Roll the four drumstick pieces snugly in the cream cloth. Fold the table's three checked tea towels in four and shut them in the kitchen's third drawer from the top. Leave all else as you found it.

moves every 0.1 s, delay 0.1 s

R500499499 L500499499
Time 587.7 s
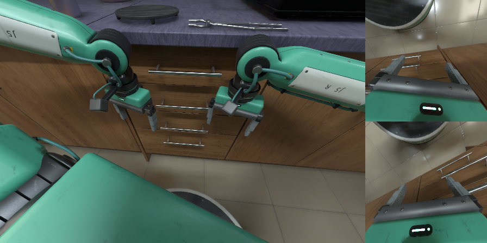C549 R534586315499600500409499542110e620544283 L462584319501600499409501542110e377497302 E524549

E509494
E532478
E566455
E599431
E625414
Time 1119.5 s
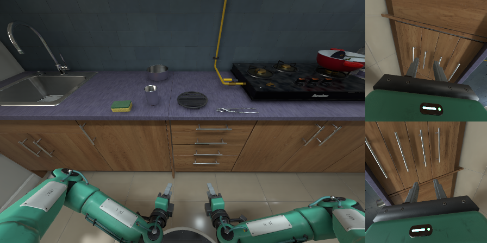C543 R530669312491541591503591459040e625628272 L483670312522541589506409540040e388624298 E500542

R500520499e500521500 L500520499e500520501
R500519499e500521501 L500520500e500520500
R499520500e500521501 L500520500e499521500
R499520500e500521501 L499520499e499521500
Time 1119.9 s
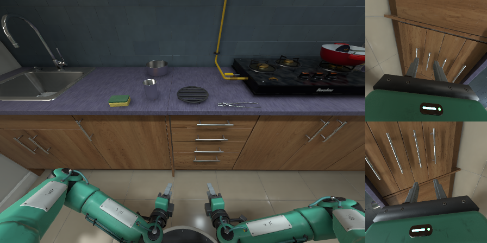C543 R530669311491541591503591459040e625628272 L483669312522541589506409540040e388624298 E500542

R500520499e500521500 L500520499e500521500
R500518499e501520500 L500518500e500520501
R500515499e501519501 L500515500e500519502
R500510500e501514502 L500510499e499514502
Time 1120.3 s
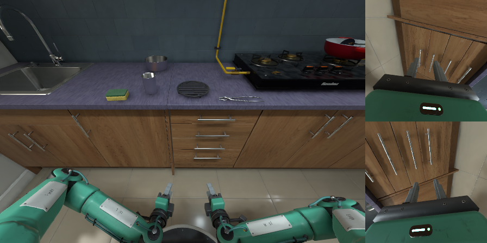C543 R530669311491541591503591459040e625628272 L483669312522541589506409540040e388624299 E500542

R500506500e500508501 L500506499e500508501
hold
hold
R501500502 L498499500
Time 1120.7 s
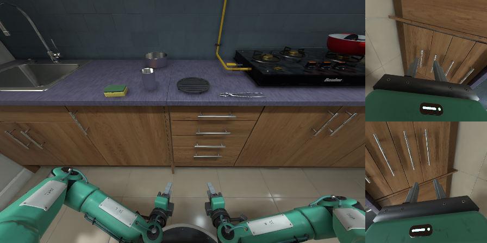C543 R530667312491541591503591459040e625626272 L483667312522541589506409540040e388623299 E500542

R505501519501501500500 L487496499
R509501538502503500500 L476493499
R511501547502503500500e503487515 L469491500e470480493
R511501548502503500500e502486516 L469490500e470478492
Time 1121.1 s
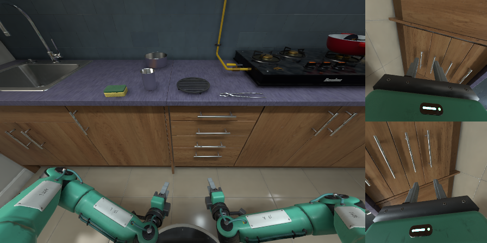C543 R533668325494539592502592461040e626623276 L475665312522541589506409541040e380617297 E500542

R512500548502503500500e501488514 L469490500e469477489
R512500548502503500500e499490513 L469490500e466481480
R512501547502503500500e498491513 L469490500e464482472
R511501547502503499500e496492513 L469490499
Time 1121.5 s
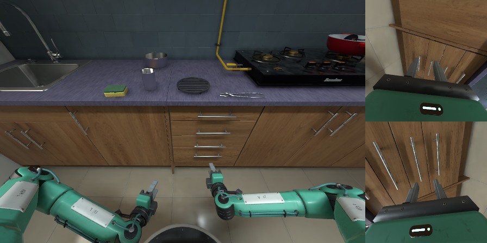C543 R537669343497537593500593463040e626618282 L463661312522541589506409541040e365609289 E500542

R511500548502503499500e495493513 L469490499
R511501544501503500500e495494513 L472491500e472478475
R507500528 L482495500e481487480
hold
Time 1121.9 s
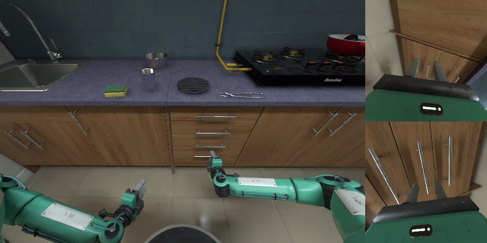C543 R542670362502535594499594465040e624616286 L451658313521541589506409541040e354600279 E500542

R501499500501500500500
hold
L500499499
R500500501500500500497
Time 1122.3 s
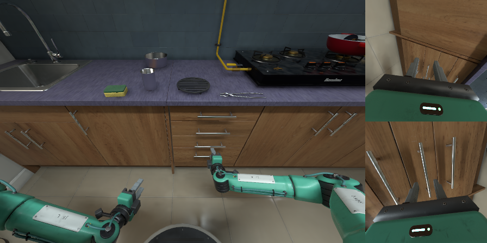C543 R543670363502534594499594466040e624616286 L450658313522541589506409541040e354600279 E500542

R500504511
R500507523500500500496
R500509529
R500509529500500500497
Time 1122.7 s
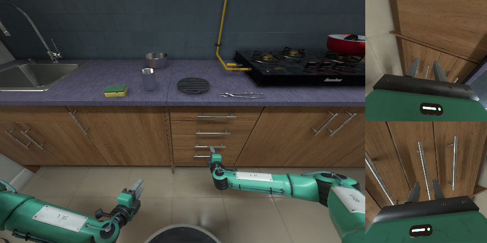C543 R543673371502534594499594466033e622616289 L450658312522541589506409541040e354600279 E500542

R500510529e488500512
R500509527e488500512
R500505517e492500508
hold
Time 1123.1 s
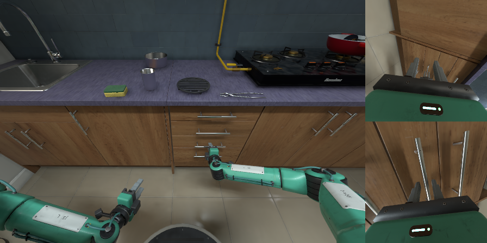C543 R543676381502534594500594466030e617617293 L450658312522541589506409541040e354600279 E500542

hold
hold
R501500500500500500470
hold
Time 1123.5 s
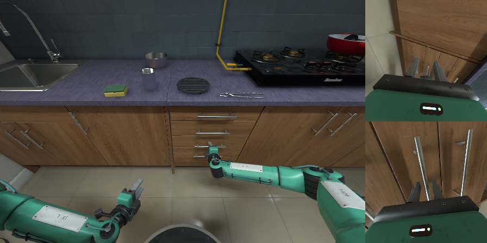C543 R543677382502534594500594466020e617617293 L450658312522541589506409541040e354600279 E500542

R500499499
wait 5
R500497499
hold
hold
R500497495
R499497490
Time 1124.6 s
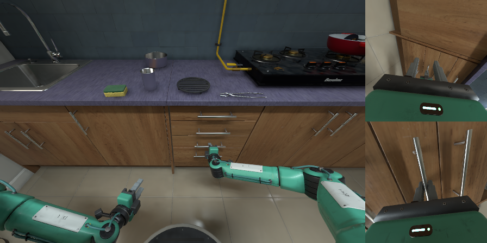C543 R543677381502534594499594466012e617617293 L450658312522541589506409541040e354600279 E500542

R499497486
R499497481
R499497472
R499497466
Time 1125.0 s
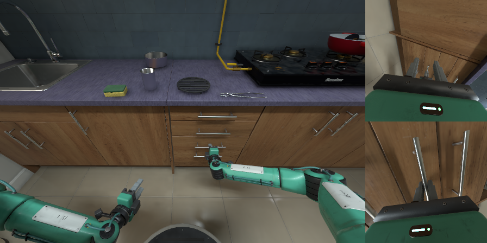C543 R543677377502534594499594466012e619617290 L450658312522541589506409541040e354600278 E500542

R499497467e508501490
R499498471e507500492
R500498472e507501492
R500498471
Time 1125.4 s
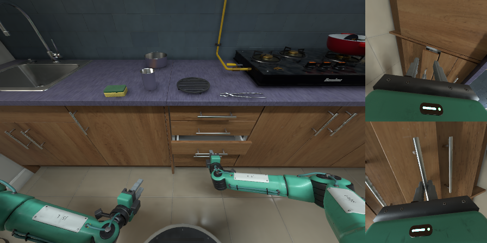C543 R543677365502534594499594466012e622618286 L450658312522541589506409541040e354600279 E500542

R499498471
R499498471
R499498471
R499498471
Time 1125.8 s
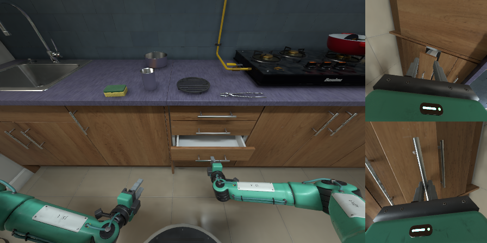C543 R542676353502534594499594466012e625620281 L450658312522541589506409541040e354600279 E500542

R499498471e504501492
R499498471
R499499471
R499499471
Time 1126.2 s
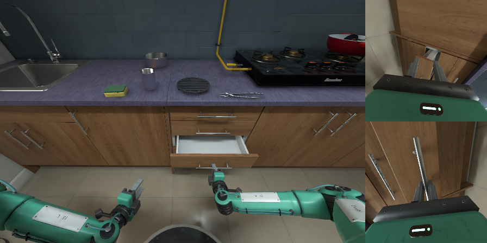C543 R542677341502534594499594466012e626622277 L450658312522541589506409541040e354600279 E500542

R500499470
R500499470e503503491
R499499470e503503492
R499499471e502504492
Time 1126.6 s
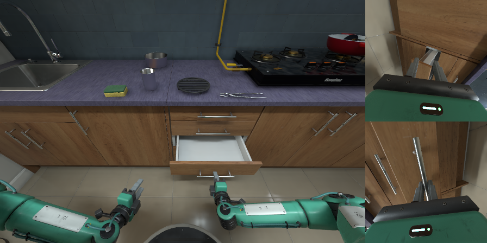C543 R542676329502534594499594466012e628624272 L450658312522541589506409541040e354600279 E500542

R499499471
R499499471
R499499471
R500499472
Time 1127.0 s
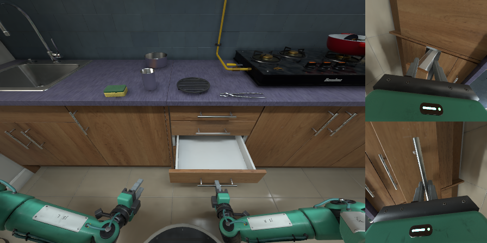C543 R542676317502534594499594466012e628626267 L450658312522541589506409541040e354600279 E500542

R500499482
hold
hold
hold
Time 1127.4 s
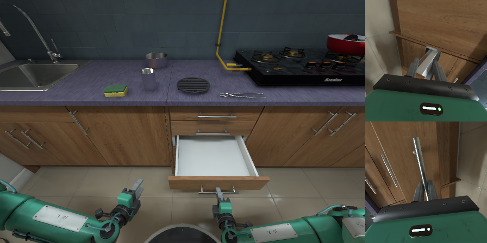C543 R542676312502534594499594466012e628627265 L450658313522541589506409541040e354600279 E500542

R500499494
R500499488e500501499
R500499484
R499499484
R499499485
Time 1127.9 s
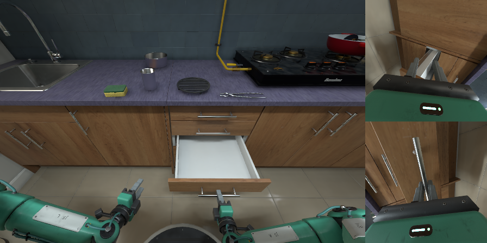C543 R542676307502534594499594466012e628627264 L450658312522541589506409541040e354600279 E500542

R500499485
R500499490
R500499495
hold
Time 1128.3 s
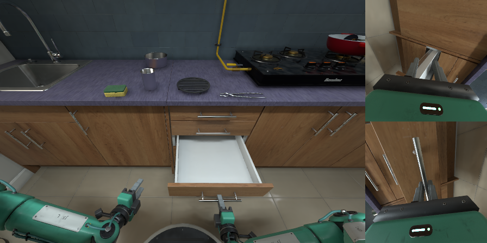C543 R542676303502534594499594466012e628628262 L450658313522541589506409540040e354600279 E500542

hold
R500499494
R500499488
R499499484
R499499484
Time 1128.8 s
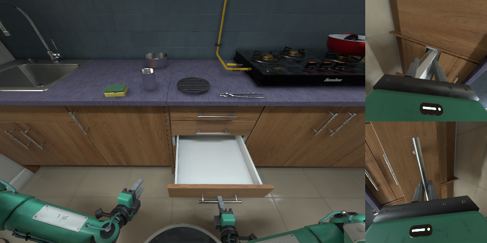C543 R542676300502534594499594466012e628629261 L450658312522541589506409541040e354600279 E500542

R499499485e499502498
R499499487
R500499491
hold
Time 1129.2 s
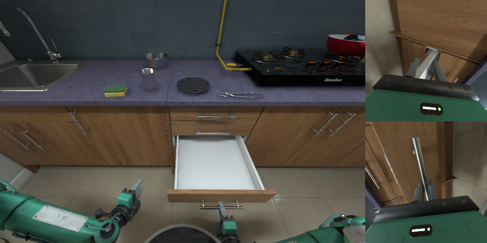C543 R542676295502534594499594466012e628630259 L450658313522541589506409541040e354600279 E500542

hold
hold
R499499494
R499499489
R499499485
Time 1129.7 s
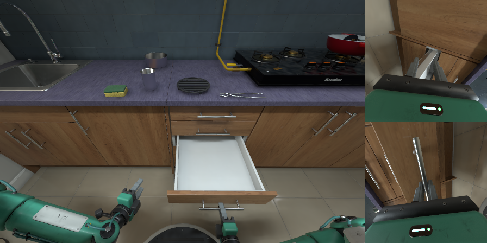C543 R542676294502534594499594466012e628630258 L450658312522541589506409541040e354600279 E500542

R499500485
R499500486
R499500487
R499500491
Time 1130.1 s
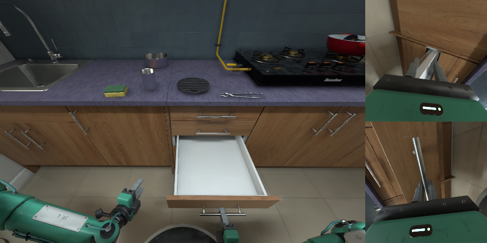C543 R541676289502534594499594466012e628632256 L450658313522541589506409541040e354600279 E500542

hold
hold
R499500499499499499520
hold
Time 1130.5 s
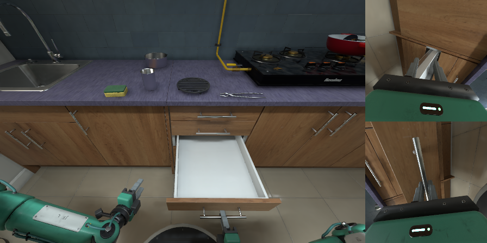C543 R541676287502534594499594466017e628632255 L450658313522541589506409541040e354600280 E500542

hold
hold
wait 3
R501500500
R501501500
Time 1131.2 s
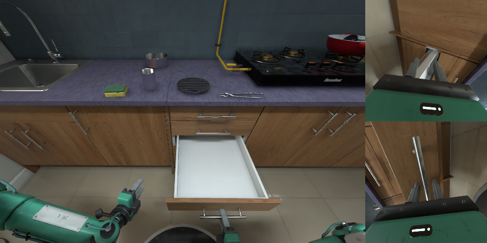C543 R541676287501535594500594465032e628632256 L450658313522541589506409541040e354600280 E500542

R501501500
hold
hold
R500495489500500500505
R500491479500500500510
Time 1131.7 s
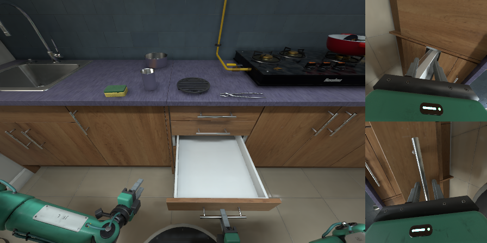C543 R542677287501534594500594466032e628632255 L450658313522541589506409541040e354600280 E500542

R500490473e502505476
R500491476e504504471
R500494484e502502480
hold
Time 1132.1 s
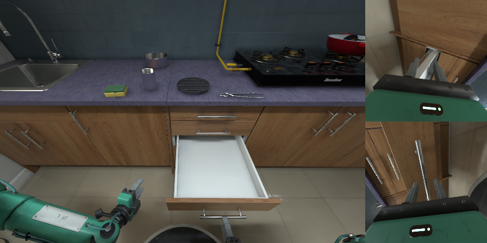C543 R541673277502535594500594465042e629633246 L450658313522541589506409540040e354600280 E500542

hold
hold
hold
R500497499 L500497500
R500494499e500495500 L500494500e500494500
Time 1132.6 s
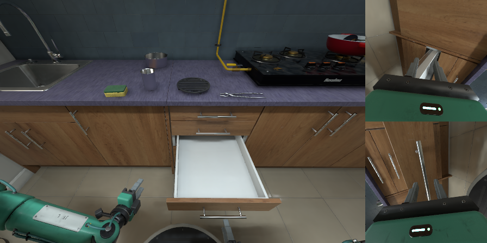C543 R541672277502535594500594465042e629633245 L450658313522541589506409541040e354600280 E500542

R500490500e500490500 L500489500e500490500
R500486500e500485500 L500485499e501485500
R500482500e500482500 L500482499e501482500
R501478499e500479500 L500478499e500479500
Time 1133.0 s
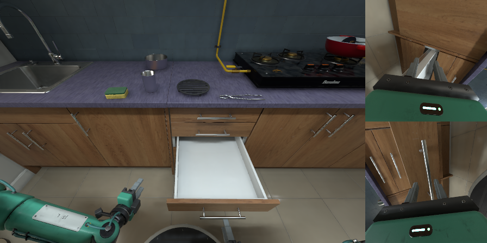C543 R541672277501535594500594465042e629632245 L450657313522541589506409541040e354599280 E500542

R501475499e501479500 L500475500e499478500
R500474499e501479500 L500474500e499478499
R500477500e500480500 L500477499e500479500
R500479500e499480500 L501479499e500480500
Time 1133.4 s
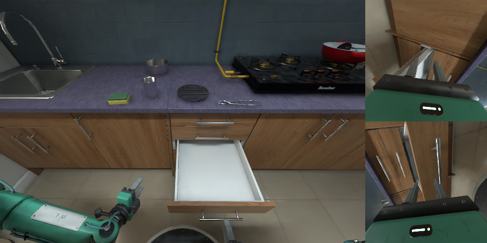C543 R541670277501535594500594465042e629632245 L450656313521541589506409541040e353598279 E500542

R500480500e499480500 L501479499e500480500
R500479499e499480500 L500479499e500479500
R500480499e499480500 L500480499e500480500
R500479499e500480500 L500479500e500479500
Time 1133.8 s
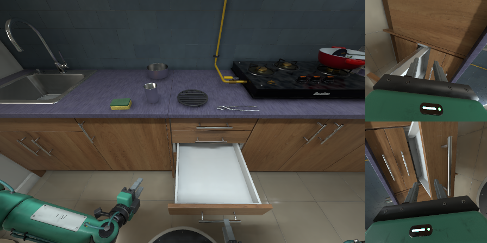C543 R541671277502535594500594465042e629632245 L450656313522541589506409541040e354598279 E500542

R500479500e500480500 L500479500e500480500
R500480500e500480500 L500479499e500480500
R500480499e499480500 L500480499e500480500
R500480499e499479500 L500480499e501480500
